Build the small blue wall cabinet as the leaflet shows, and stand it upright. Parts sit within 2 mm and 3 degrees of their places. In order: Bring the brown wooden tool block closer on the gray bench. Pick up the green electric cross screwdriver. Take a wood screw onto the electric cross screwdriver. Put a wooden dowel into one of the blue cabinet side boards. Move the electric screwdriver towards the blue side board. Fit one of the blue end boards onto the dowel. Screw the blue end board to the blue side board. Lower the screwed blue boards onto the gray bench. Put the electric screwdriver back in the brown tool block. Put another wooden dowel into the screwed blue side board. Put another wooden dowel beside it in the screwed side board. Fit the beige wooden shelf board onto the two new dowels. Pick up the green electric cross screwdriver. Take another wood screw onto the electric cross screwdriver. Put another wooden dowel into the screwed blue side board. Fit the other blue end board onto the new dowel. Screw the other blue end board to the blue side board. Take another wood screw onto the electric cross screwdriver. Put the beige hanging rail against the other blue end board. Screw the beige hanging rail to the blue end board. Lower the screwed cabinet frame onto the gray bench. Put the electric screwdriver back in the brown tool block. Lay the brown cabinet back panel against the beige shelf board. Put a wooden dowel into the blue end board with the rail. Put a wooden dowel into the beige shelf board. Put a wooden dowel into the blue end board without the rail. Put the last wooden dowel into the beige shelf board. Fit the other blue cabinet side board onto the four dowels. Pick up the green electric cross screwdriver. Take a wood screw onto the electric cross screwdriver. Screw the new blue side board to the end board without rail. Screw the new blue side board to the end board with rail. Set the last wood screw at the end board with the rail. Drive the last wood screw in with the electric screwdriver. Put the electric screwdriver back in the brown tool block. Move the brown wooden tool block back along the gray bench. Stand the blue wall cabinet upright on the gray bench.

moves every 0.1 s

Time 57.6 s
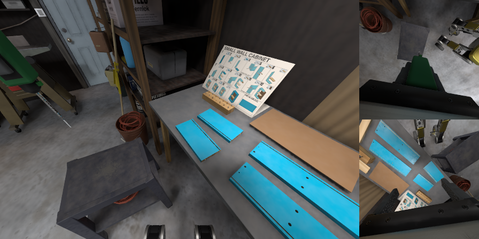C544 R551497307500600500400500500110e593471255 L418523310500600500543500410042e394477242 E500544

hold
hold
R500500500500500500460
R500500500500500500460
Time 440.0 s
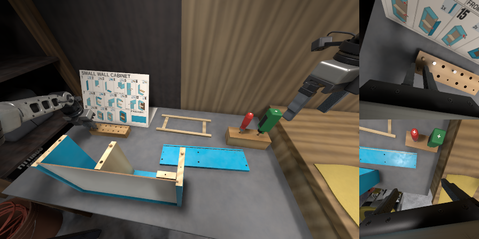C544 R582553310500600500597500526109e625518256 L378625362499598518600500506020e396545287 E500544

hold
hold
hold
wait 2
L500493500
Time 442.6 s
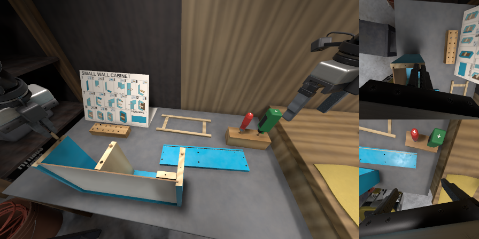C544 R582554310500600500597500526109e625518256 L405569306484598507535499594006e371525245 E500544

hold
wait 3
L500503500
L500505500
L500507500
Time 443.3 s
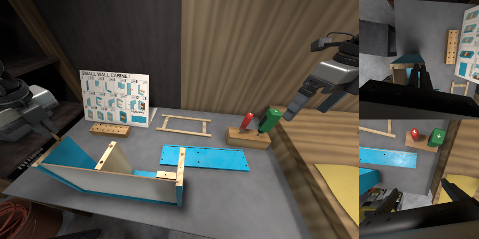C544 R582554310500600500597500526109e625518256 L405570306484598507535499594006e371525245 E500544

L500507500
L500507500
L500506500
L500504500
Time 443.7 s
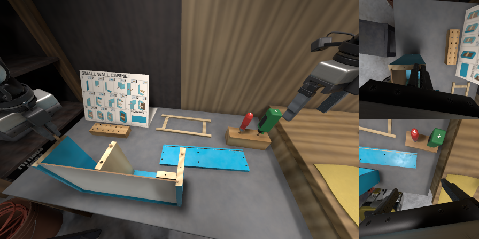C544 R582554310500600500597500526109e625518256 L405573306483598507535499594006e371526245 E500544

L500504500
hold
hold
hold
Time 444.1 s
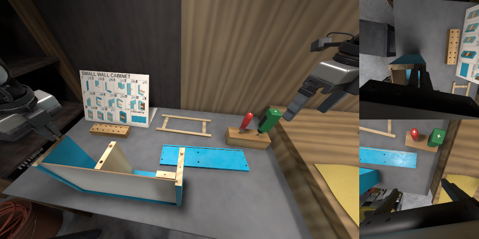C544 R582554310500600500597500526109e625519256 L405573306483598507535499594006e371526245 E500544

hold
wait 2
L499502501
L499501501500499500514
hold
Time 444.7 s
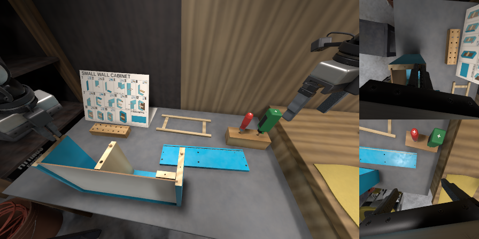C544 R582554310500600500597500526109e625518256 L405573306484598507535499594011e371526245 E500544

hold
L500500501
hold
L501498500499500498500
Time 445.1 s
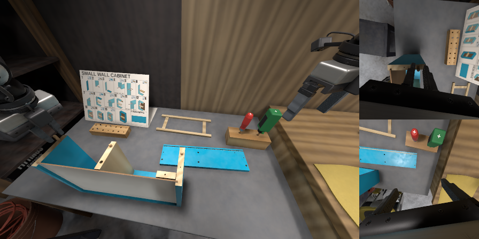C544 R582554310500600500597500526109e625518256 L405574307483598507534499594020e371526245 E500544

L502496499498500494500
L503494499496500490500
L503492499496501489500
L503492502497500492500
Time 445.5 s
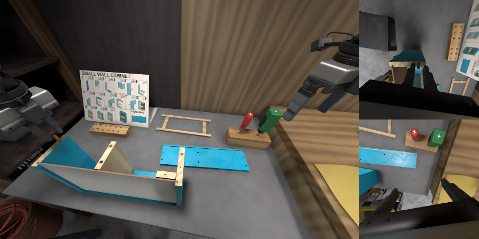C544 R582553310500600500597500526109e625518256 L406572306494600503534499594020e371526244 E500544

L503493506498500495500
L504496508e502492507
L503499507e502492506
L501500504
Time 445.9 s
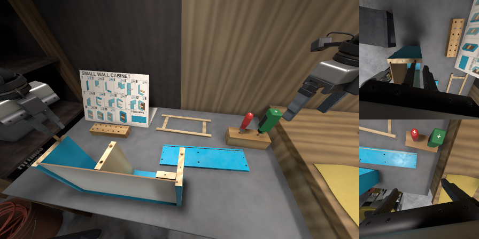C544 R582554310500600500597500526109e625518256 L407569309500600501535499594020e372524246 E500544

hold
L500503500
L500506500
L500509500
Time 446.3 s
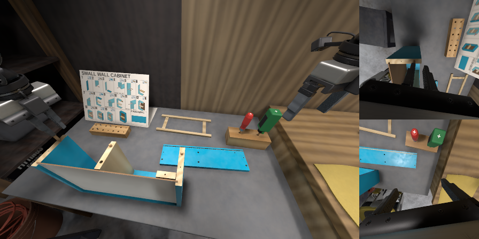C544 R582553310500600500597500526109e625518256 L407570309500600501535499594020e372524246 E500544

L500511500
L500514500
L500518500
L500520500
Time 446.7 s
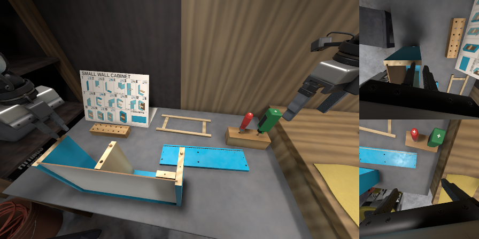C544 R582554310500600500596500526109e625518256 L407573310499600501535499594020e371524247 E500544

L500522499
L500523499
L500524500
hold
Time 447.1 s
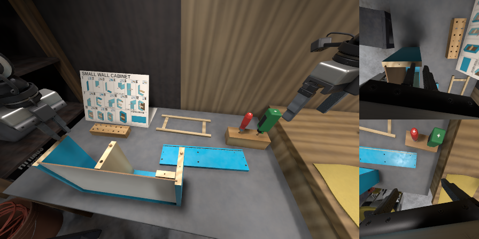C544 R582554310500600500597500526109e625519257 L407575310498600501535499594021e371525247 E500544

hold
hold
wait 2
L500519500
L500512500
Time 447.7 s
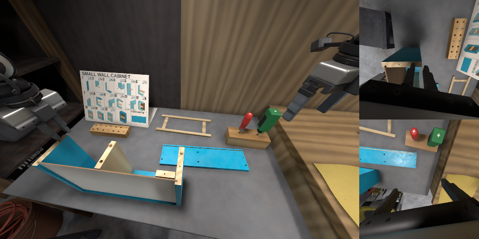C544 R582554310500600500597500526109e625519257 L407575310498600501535500594021e371525248 E500544

L499503500
L498492504501502498500
L495483511503505499500
L489492524504511501500
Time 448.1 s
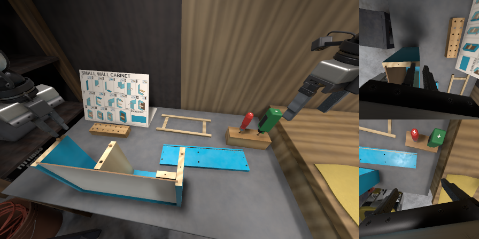C544 R582553310500600500597500526109e625518256 L406572311500600501538499593020e372524247 E500544

L483510538505516503500
L479525545505518503500
L478531547505517503500e509494526
L479534547505517504500
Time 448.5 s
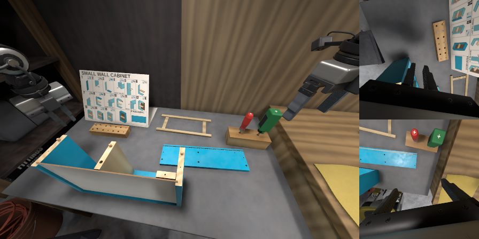C544 R582553310500600500597500526109e625518256 L398580329497600508559495581020e375522257 E500544

L479534546505516504500
L479537545505516504500
L479538545505515505500
L480539544505515505500
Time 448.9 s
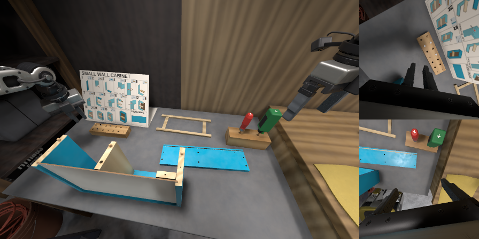C544 R582553310500600500597499526109e625518256 L389595348494599515576495564020e381524271 E500544

L481539543505516505500
L481540541505516506500
L482538539504515506500
L486531530503512505500
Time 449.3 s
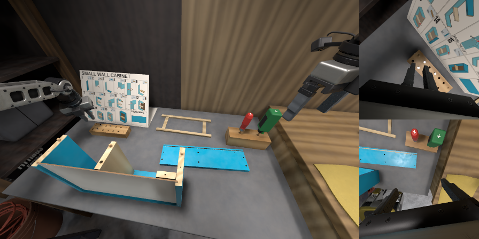C544 R582553310500600500597500526109e625518256 L382610363492597521588498547020e392535285 E500544

L491521520503509503500
L496511510
L499504504501501501500
L500500501
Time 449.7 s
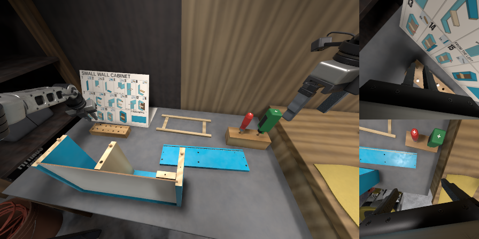C544 R582553310500600500597500526109e625518256 L379618370491597524593499538020e399541290 E500544

hold
hold
hold
hold
L499515499
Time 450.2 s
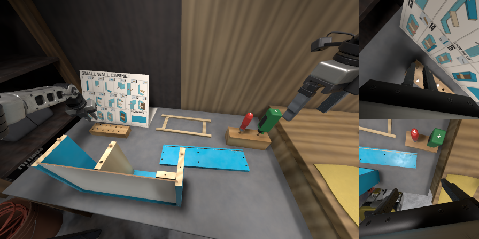C544 R582554310500600500597500526109e625518256 L379618370490596525593500538020e398541290 E500544

L499527497
L500522497
L500507499
hold
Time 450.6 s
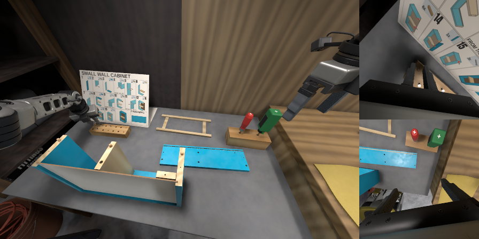C544 R582554310500600500597500526109e625518256 L379625370490596525593500538020e401546291 E500544

L500500500500500500480
L499501500
hold
hold
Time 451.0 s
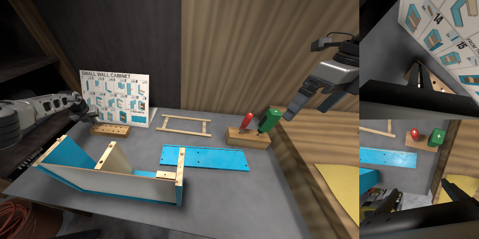C544 R582554310500600500597500526109e625518256 L379625370490596525593499538006e401546291 E500544

hold
hold
L500494500
L500486499
L501476499500501500500
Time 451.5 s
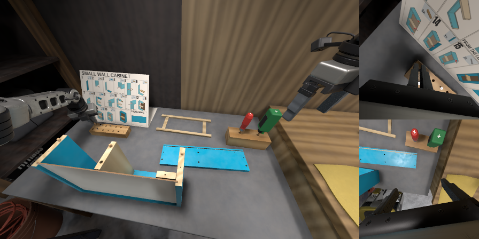C544 R582554310500600500597500526109e625518256 L379621369490596525593500538006e399544290 E500544

L504470496499504500500
L512465487497513501500
L520463476495521501500e473468477
L527463467494527501500e474469472
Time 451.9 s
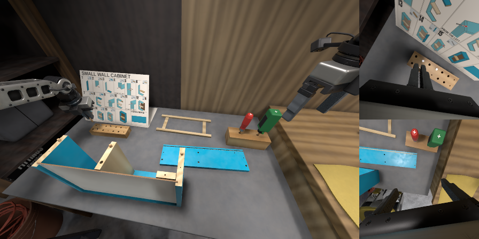C544 R582554310500600500597500526109e625519256 L385607362494597522599503516006e390533283 E500544

L532464463494530501500
L534466460494532501500
L535466459495532500500
L536469458495531499500
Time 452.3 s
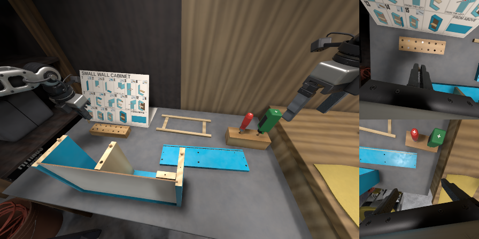C544 R582554310500600500597500526109e625519256 L397593348500599517597504476006e380524270 E500544

L537470457496531499500
L537472457496531499500
L537474456497531498500
L538476455497532498500
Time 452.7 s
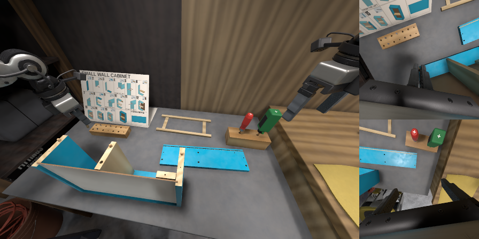C544 R582554310500600500597500526109e625519256 L415580327509599510573501432006e375523259 E500544

L539477455498532497500
L539480455498532496500
L539483455499533496500e497497490
L538486455500534496500e498496492
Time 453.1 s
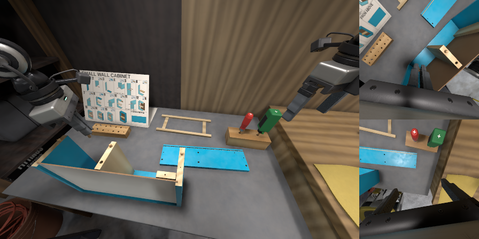C544 R582554310500600500597500526109e625518256 L431572308516599503533498406006e374522253 E500544

L537489456500534495500
L535493459501533494500
L532496463502531493500
L525498471501526494500
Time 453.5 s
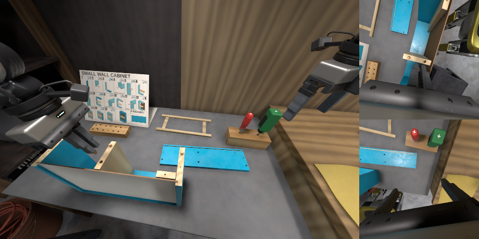C544 R582553310500600500597500526109e625518256 L444569293523597498492499400006e373522252 E500544

L517500480501519496500
L509500490500510498500
hold
hold
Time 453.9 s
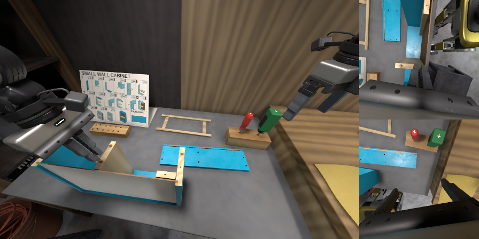C544 R582553310500600500596500526109e625518256 L448569288525597494475500403006e373522253 E500544

hold
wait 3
L500503501
L500505502
L500506502
